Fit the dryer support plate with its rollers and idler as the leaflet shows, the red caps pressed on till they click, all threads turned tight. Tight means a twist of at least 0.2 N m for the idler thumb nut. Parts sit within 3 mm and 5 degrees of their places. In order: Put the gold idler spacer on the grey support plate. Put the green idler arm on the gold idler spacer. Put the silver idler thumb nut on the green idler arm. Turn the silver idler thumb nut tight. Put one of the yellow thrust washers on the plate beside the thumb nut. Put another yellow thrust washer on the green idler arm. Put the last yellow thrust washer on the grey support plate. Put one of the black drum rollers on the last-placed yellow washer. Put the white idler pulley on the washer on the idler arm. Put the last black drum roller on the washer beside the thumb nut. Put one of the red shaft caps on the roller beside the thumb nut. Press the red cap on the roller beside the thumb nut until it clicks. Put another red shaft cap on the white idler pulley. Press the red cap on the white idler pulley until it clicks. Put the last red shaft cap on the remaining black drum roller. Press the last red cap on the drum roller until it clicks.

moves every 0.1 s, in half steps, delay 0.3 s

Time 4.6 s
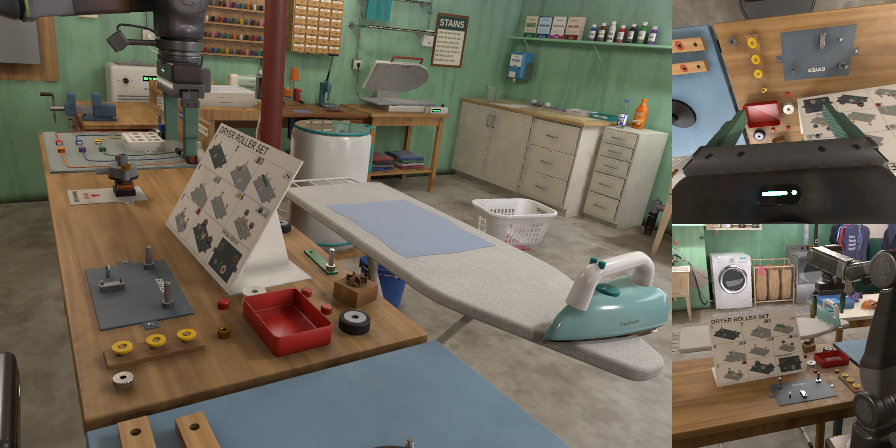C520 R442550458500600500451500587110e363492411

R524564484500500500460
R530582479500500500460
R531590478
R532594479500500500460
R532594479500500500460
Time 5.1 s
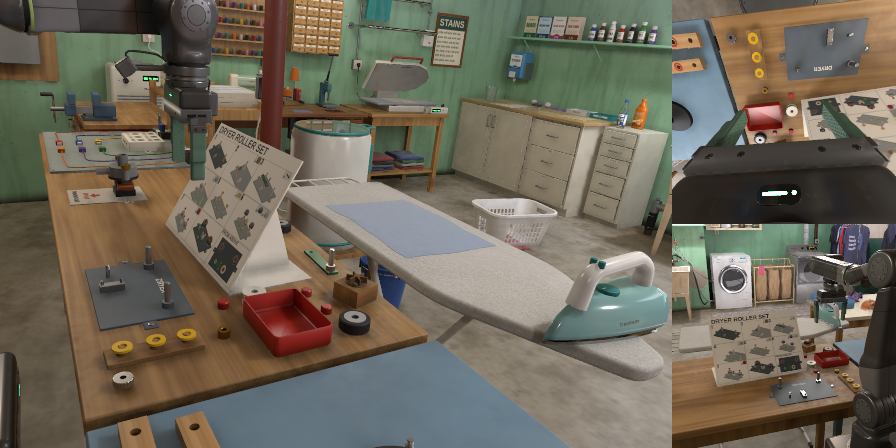C520 R447564455499600500451500587108e366492413

R531594481500500497470
R530594479500500497500
R528594480
R527592482
R525586483
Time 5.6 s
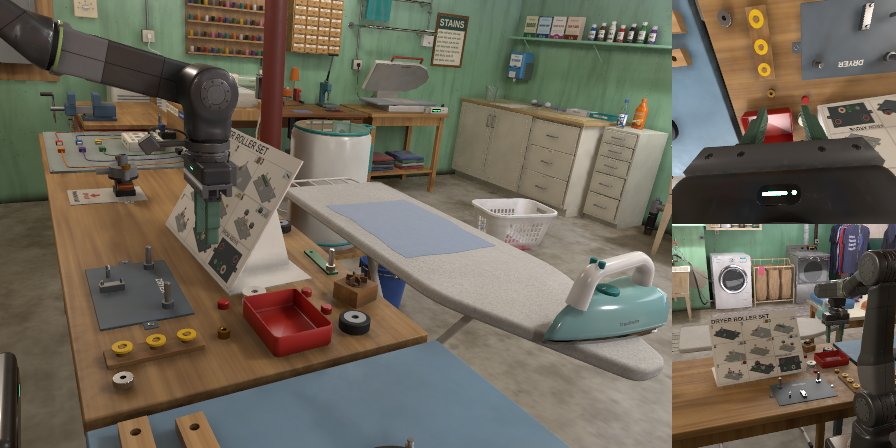C520 R456590450500600500451500587040e377493420

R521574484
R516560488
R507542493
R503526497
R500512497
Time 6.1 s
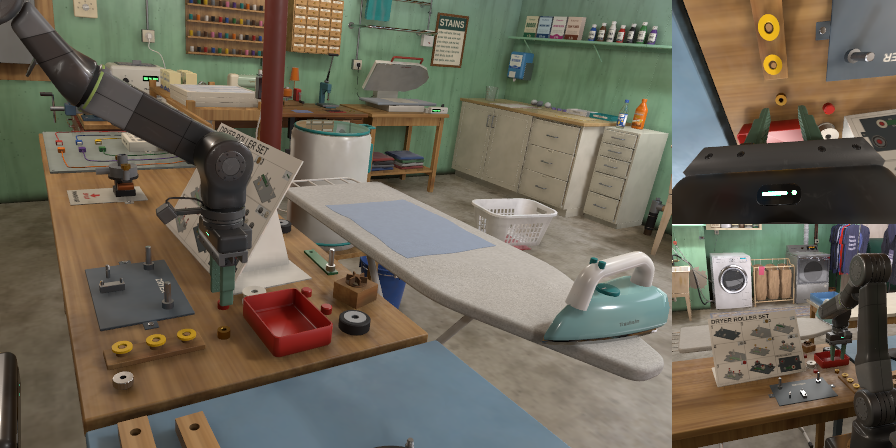C520 R462613445500600500451500587040e392497426

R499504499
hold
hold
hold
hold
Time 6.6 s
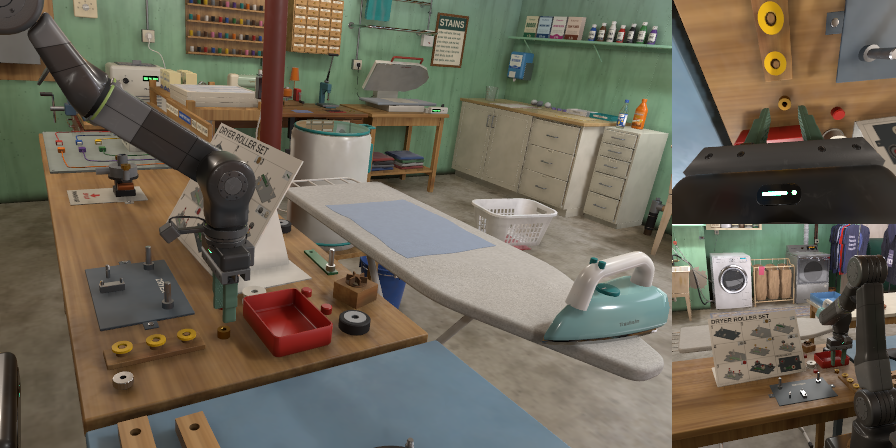C520 R463617445500600500451500587040e394498427

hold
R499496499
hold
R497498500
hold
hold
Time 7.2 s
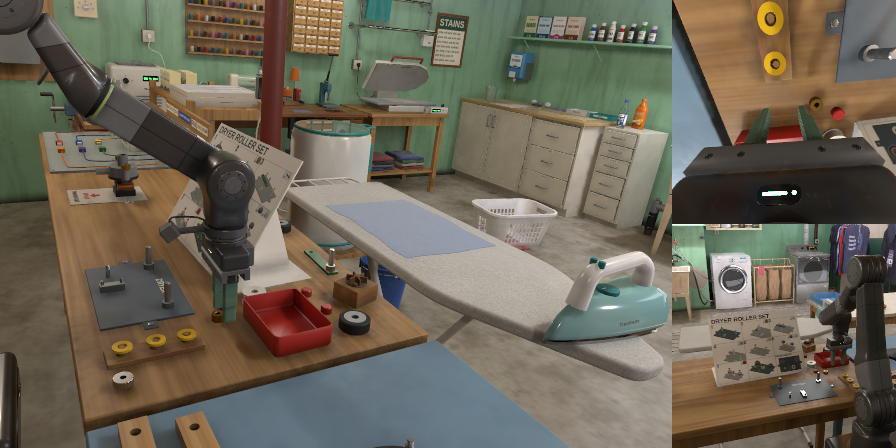C520 R463616445500600500451500587040e394498427

R492486512500492500500
R487470528500484500500
R480464544500476500500
R477470553500472500500
R482498546500476500500
R487526530500484500500
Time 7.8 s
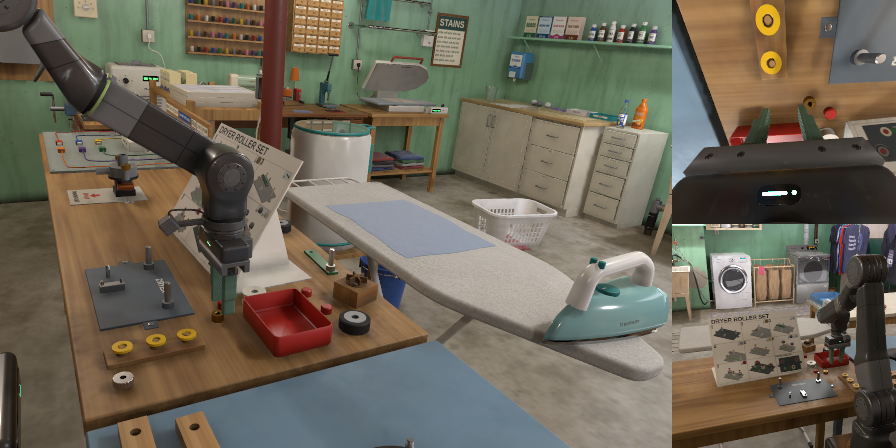C520 R461612449500600500444500583040e390497427

R494534514
R497528503
R499516499
hold
hold
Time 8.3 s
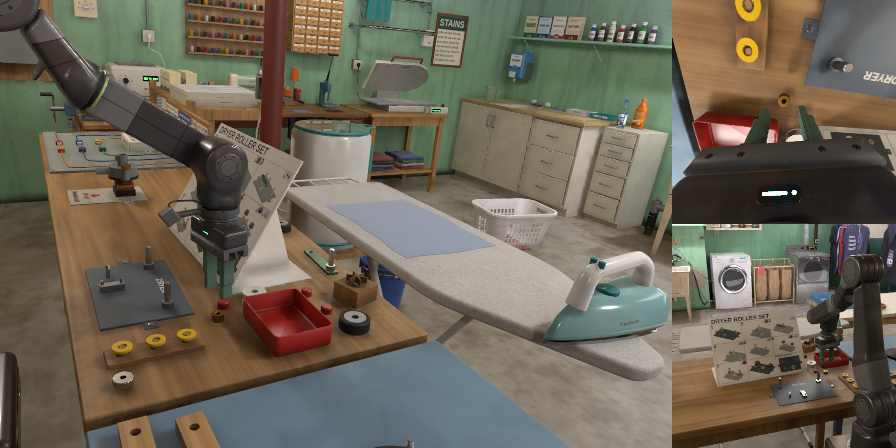C520 R457615458500600500432500573040e391498431

R499510499
R499524499
R499536499
R499538499
R500530500
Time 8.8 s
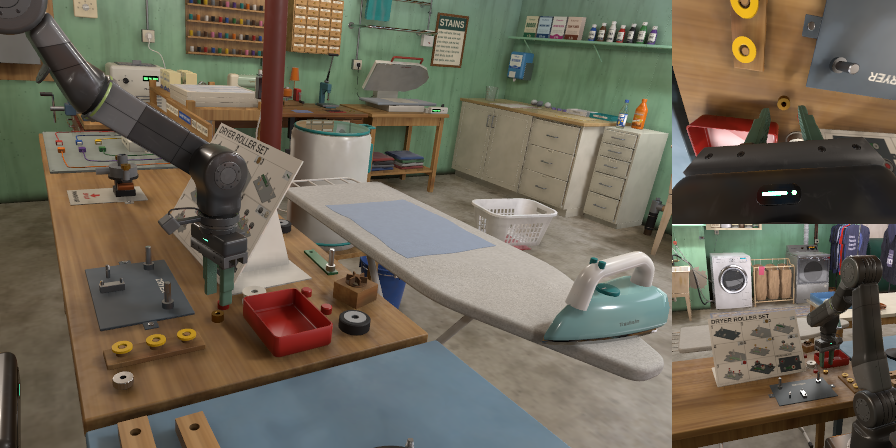C520 R457619458500600500432500573040e393499432

R499522499
R499510499
hold
hold
R497498500500498500460
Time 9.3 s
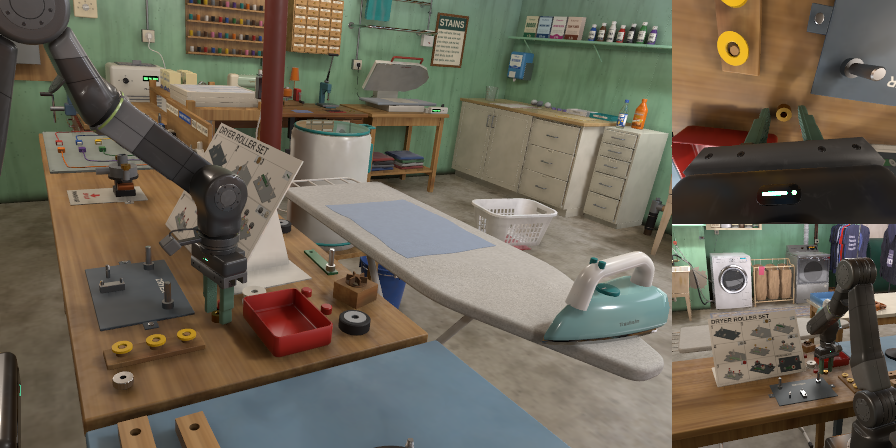C520 R457627458500600500432500573040e398501436

hold
R499500499
hold
hold
hold
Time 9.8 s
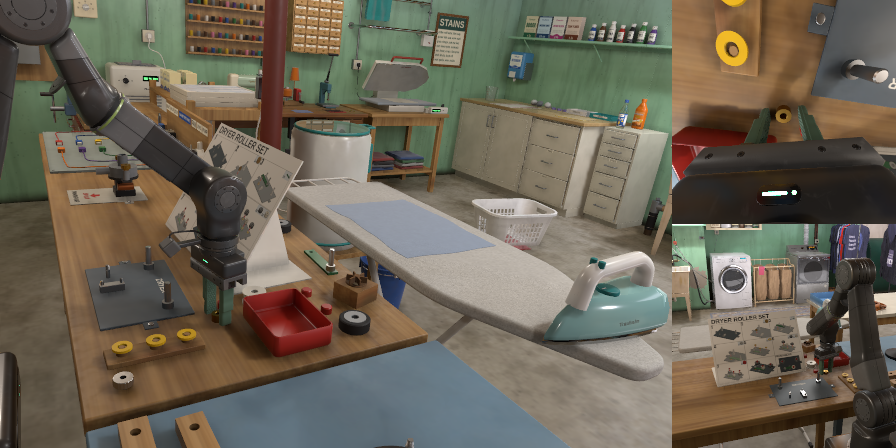C520 R457627458500600500431500573040e398501436

hold
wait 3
R499478499
R499456499
R497430500
R493416501
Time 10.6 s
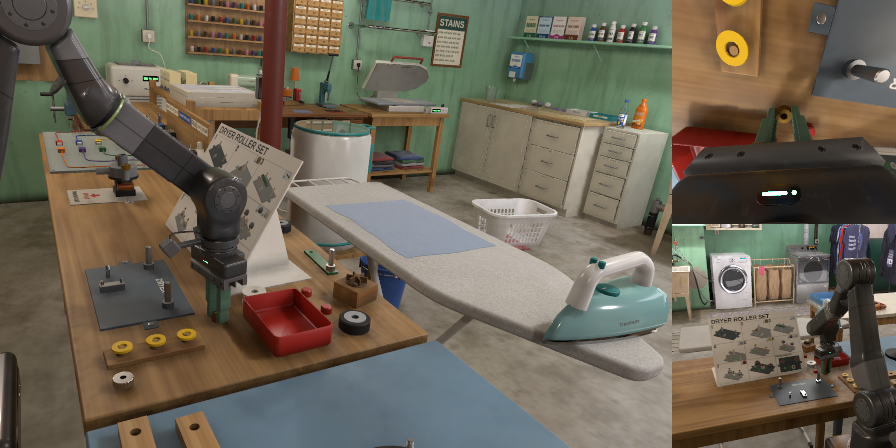C520 R458625458500600500431500573021e397501435

R469422514
R443440526
R424460538
R414480542
R411492544
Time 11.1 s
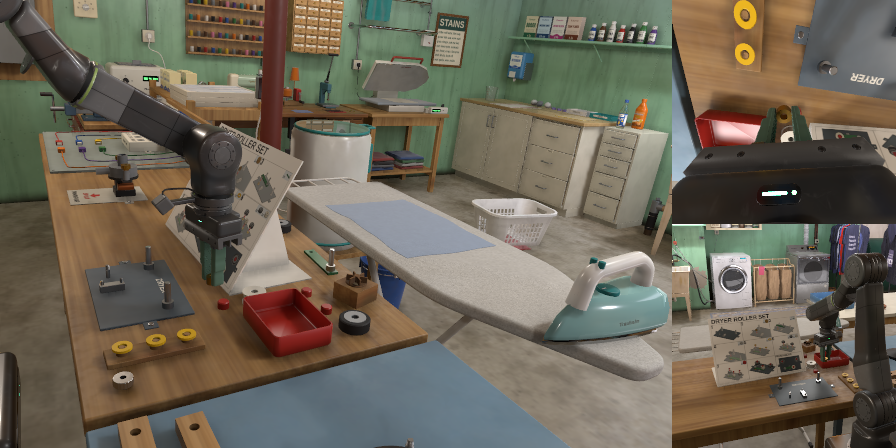C520 R451606461500600500431501573021e383495427

R410496543
R410498543
R411498544
R411498544
R413498543
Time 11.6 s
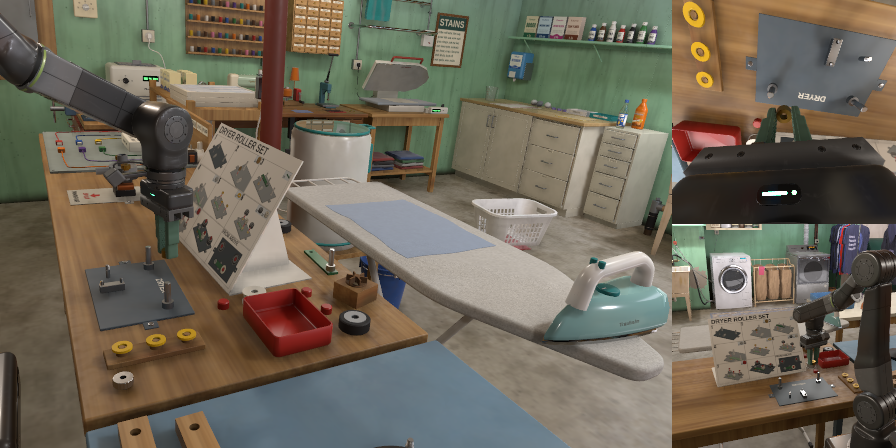C520 R427603473501600499431501573021e370493422

R414504542
R420510539
R436518530
R453524523
R471526515
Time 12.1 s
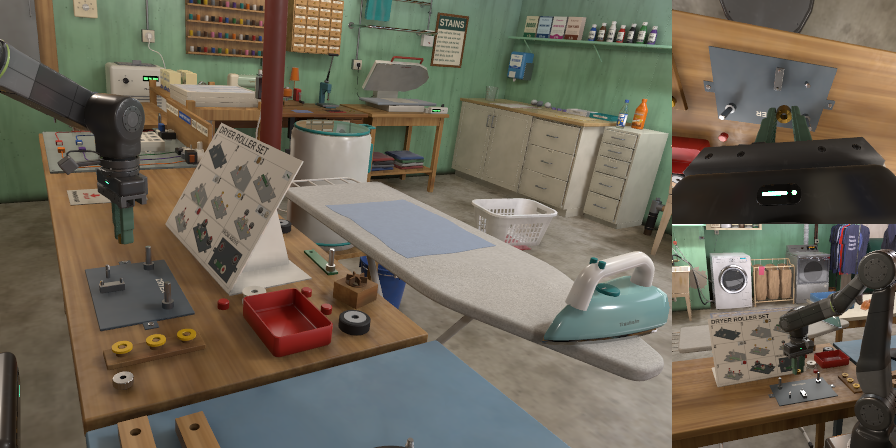C520 R403604485501600499431501573021e364492420

R487522506
R496512501
R500504500
hold
hold
